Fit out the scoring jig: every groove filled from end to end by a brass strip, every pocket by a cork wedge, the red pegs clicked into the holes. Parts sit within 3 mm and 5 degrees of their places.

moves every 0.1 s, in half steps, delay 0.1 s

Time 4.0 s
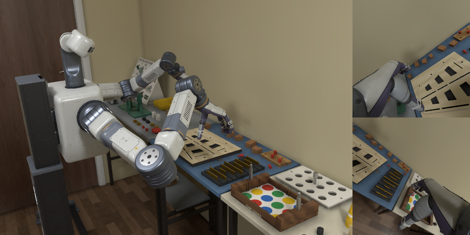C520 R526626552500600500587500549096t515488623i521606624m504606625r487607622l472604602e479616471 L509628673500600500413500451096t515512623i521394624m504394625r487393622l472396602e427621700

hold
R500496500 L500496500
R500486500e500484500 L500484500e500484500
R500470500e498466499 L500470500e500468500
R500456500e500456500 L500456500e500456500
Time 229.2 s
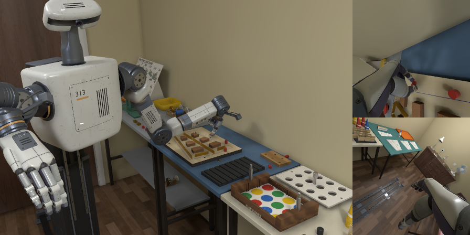C520 R427596407500600500577500436096t515488623i521606624m504606625r487607622l472604602e334586423 L538677676470595509468499405001t515465625i516441626m506456567r490459559l479460554e470651618

L487498499478510440500e436524467
L488500500477510442500
L487502502476512441500
L488504500473512442500
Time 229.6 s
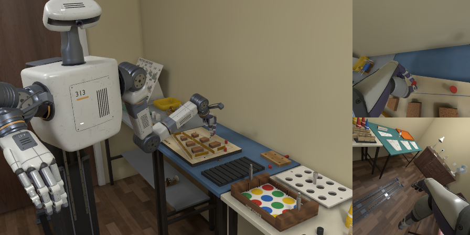C520 R427596407500600500577500436096t515488623i521606624m504606625r487607622l472604602e334586423 L537677676514599493460500408001t515465625i516441626m506456568r490459560l478460555e456656611

L490504501473512442500
L491506500472510443500
L490508501472510448500
L493510501478508458500
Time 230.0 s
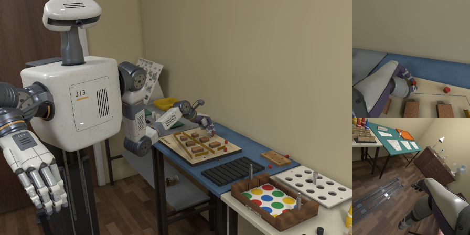C520 R427596407500600500577500436096t515488623i521606624m504606625r487607622l472604602e334586423 L536677675551581472452500412001t515465625i516441626m506456568r490459560l478460555e447658606

L497512501485504473500
L501508498493502487500
L501504498
hold
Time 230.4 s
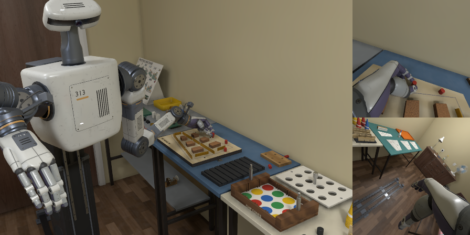C520 R427596407500600500577500436096t515488623i521606624m504606625r487607622l472604602e334586423 L536678675566564461449500414001t516465625i516441626m506456568r490459560l478460555e445658606

hold
Lt500496499i500503499
Lt499500500i500501500
Lt500502500i500498500
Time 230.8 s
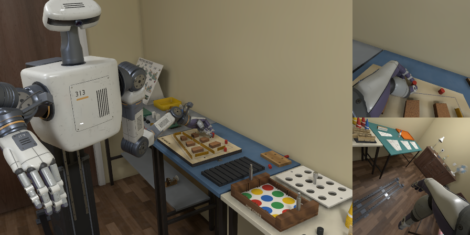C520 R427596407500600500577500436096t515488623i521606624m504606625r487607622l472604602e334586423 L535678675566564461449501414002t516465625i516441626m506456568r490459560l478460555e445658606

Lt500504500i500496500
Lt500508499i499492499m500500502r500500501l500500501
Lt500506499i499494499r500500502l500500502
Lt499503499i499497499m500500502
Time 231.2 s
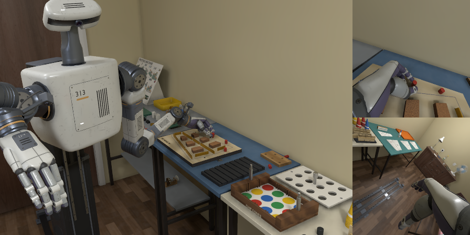C520 R427596407500600500577500436096t515488623i521606624m504606625r487607622l472604602e334586423 L536678675566564461449500414007t516469625i516437626m506456568r490459560l478460555e445658606

Lm500500502r500500502l500500502
L500498500503500506500t500499500i500501500m500500502r500500502l500500502
L503496499509500516500m500500502r500500502
L506492497519500529500m500500502r500500502
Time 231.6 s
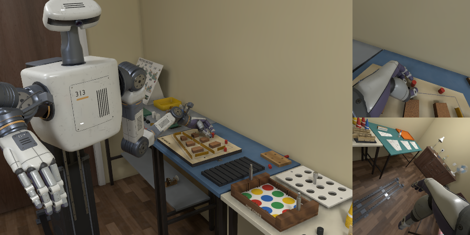C520 R427596407500600500577500436096t515488623i521606624m504606625r487607622l472604602e334586423 L536678675565566462449500414012t515472624i515434625m506456571r490459563l478460557e445658606

L507490495527500542500m500500502r500500502
L507488495534500551500m500500502l501501501
L510488494535500552500r500501501e525494516
L510492494534498551500
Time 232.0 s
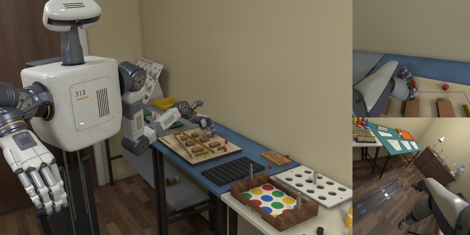C520 R427596407500600500577500436096t515488623i521606624m504606625r487607622l472604602e334586423 L536677674543587476449502414011t515472624i515434625m507456573r490459565l478460559e446657609

L510494494532496550500
L508496498529498543500
L505498498520498529500
L503500499511500517500
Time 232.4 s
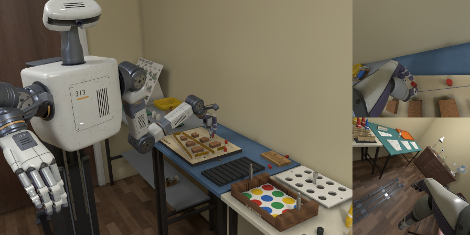C520 R427596407500600500577500436096t515488623i521606624m504606625r487607622l472604602e334586423 L537676674510599499449505414011t515472624i515434625m507456574r490460566l479461559e452656612

L501500498505500507500
L500500500
hold
hold
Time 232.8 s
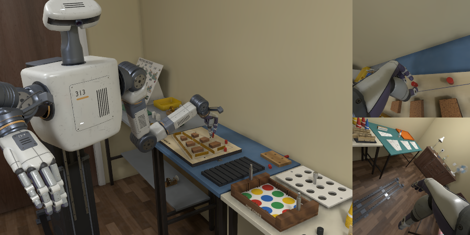C520 R427596407500600500577500436096t515488623i521606624m504606625r487607622l472604602e334586423 L537676674503600505449505414011t515472624i515434625m507456574r490460566l479461559e454655613

Lt500496500i500505500
L499500502
Lt500496500i500505500
L497500501t500496500i501505500
L486496504t500496500i501505500
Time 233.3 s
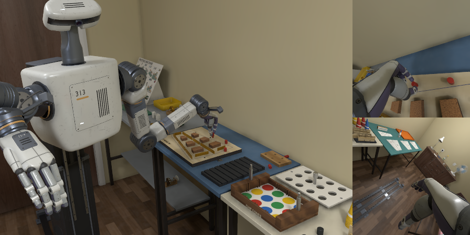C520 R427596407500600500577500436096t515488623i521606624m504606625r487607622l472604602e334586423 L537676674503600505449505414006t515469624i515438625m507456574r490460566l479461559e454655613

L478492506t500496500i501505500
L482494504t500497499i500504499
Lt501493497i501507497m500500497r500500497l500500498
Ll501500497
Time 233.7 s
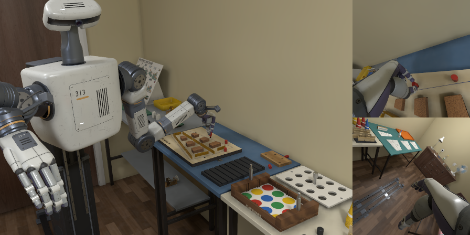C520 R427596407500600500577500436096t515488623i521606624m504606625r487607622l472604602e334586423 L534675675503600505449505414003t515467625i516441626m507456574r490460566l479461559e451655614

Lt500491498i501508498m500500497r500500497
Lm500500497r500500497l501499497
L502502501m500500497r500500497
L502504501501500503500t501492498i501509497m500500497l500500498
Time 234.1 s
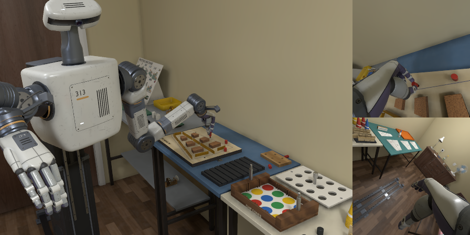C520 R427596407500600500577500436096t515488623i521606624m504606625r487607622l472604602e334586423 L534675675503600505449505414002t515466624i516442626m507456570r490460562l479461556e451655613

L502504501m500500497r500499497l500500498
L503504499502500501500
L501504498m500500497l500499498
L498504499
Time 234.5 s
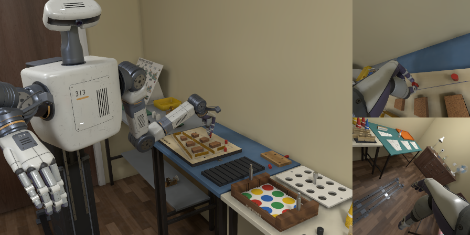C520 R427596407500600500577500436096t515488623i521606624m504606625r487607622l472604602e334586423 L534676675502600505449505414002t515466625i516442626m507456567r490460559l479460553e452655614

Lm500499498r500499499l500499499
hold
hold
L500506500t502483494i503516494m500500501l500500501
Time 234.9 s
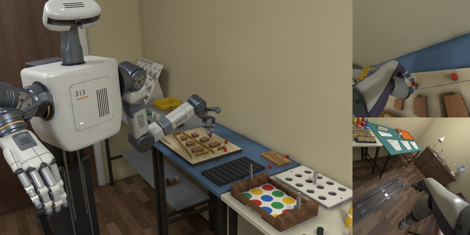C520 R427596407500600500577500436096t515488623i521606624m504606625r487607622l472604602e334586423 L534676675502600506449506414002t515466625i516442626m507455564r490459558l478459552e451655613

L500508500t504472488i505526487
L498512499t505465483i507533482m500501500r499499499l501500500
L498518499m500500499l500500499
L498522499i507533482m500500498
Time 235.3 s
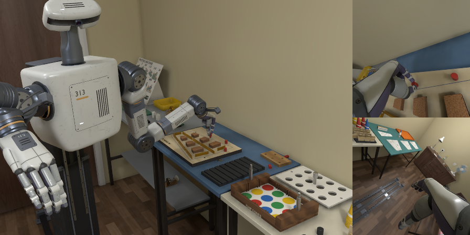C520 R427596407500600500577500436096t515488623i521606624m504606625r487607622l472604602e334586423 L534676675502600506449506414001t515465624i516443625m507455565r490458558l478459553e451655613

L496526498r500499499l500499499
L496530498
L496530498
L496530498
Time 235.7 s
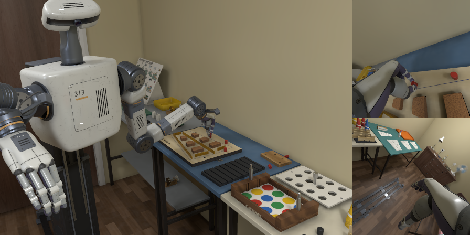C520 R426596407500600500577500436096t515488623i521606624m504606625r487607622l472604602e334586423 L534678675503600507449507414000t515464624i516442625m507455563r490457557l478458552e451656612

hold
hold
L496532498t505464481i508537478r500500499
L497536496t505463480i508538477
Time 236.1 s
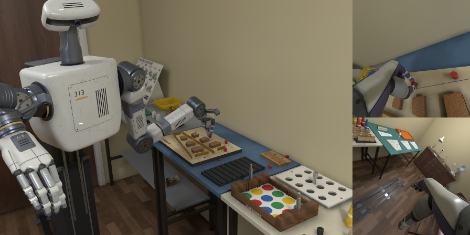C520 R426596407500600500577500436096t515488623i521606624m504606625r487607622l472604602e334586423 L533678675503600507449508414000t515464624i516442625m507455563r490457556l478458551e450656612

L497540496
L497542496
hold
hold
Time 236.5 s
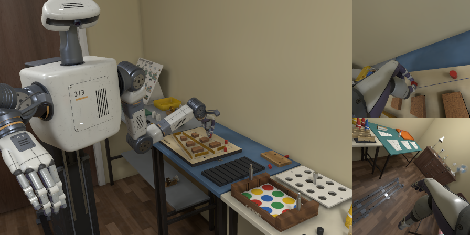C520 R426596407500600500577500436096t515488623i521606624m504606625r487607622l472604602e334586423 L533679675503600507449508414000t515463623i516441626m507455563r490457556l478458551e450656611

hold
L498524499t505467483i507537479m500500499l500500499
L498516499t504474489i506530486
L500510500t503482494i504523491m500499499r500499499
L500504500t502487496i503517494
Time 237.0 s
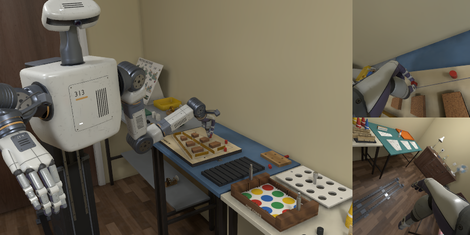C520 R426596407500600500577500436096t515488623i521606624m504606625r487607622l472604602e334586423 L533679675503600507449508414000t515463623i516441626m507455563r490457556l478458551e450656612

L499502497t501490497i502513496
L499500497t501492498i502511497
Lt501493498i501510497r500500501
Lt501494498i501509497m500501501r500501501l501501501
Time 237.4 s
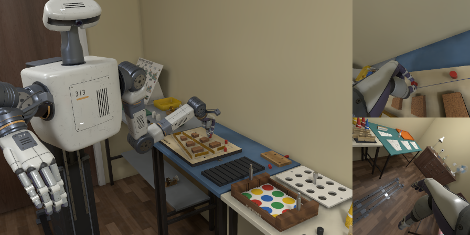C520 R427596408500600500577500436096t515488623i521606624m504606625r487607622l472604602e334586423 L534678675502600506449506414002t515464624i516440626m507454562r490456555l478458550e451656612

L498500499t501495499i501508498m500501503r500501502l501501502
Lt501496499i501507498r500501503l501501503
Lt501497499i501505499r500501502l500500501
Lt500499499i500502499m500500499r500500499l500500499
Lt500501500i500499500m500500498
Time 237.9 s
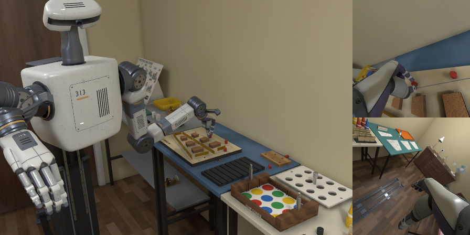C520 R427596407500600500577500436096t515488623i521606624m504606625r487607622l472604602e334586423 L533678675502600506449506414002t515465624i516439626m507455565r490458558l478459552e451656612

Lt500503500i500497500
Lt500505500i500495500
Lt500505500i499495499m500502503r500500503l500501501
Li499497499m499501507r500501504l501501505
Li499500499m499501507r500503505l500500504
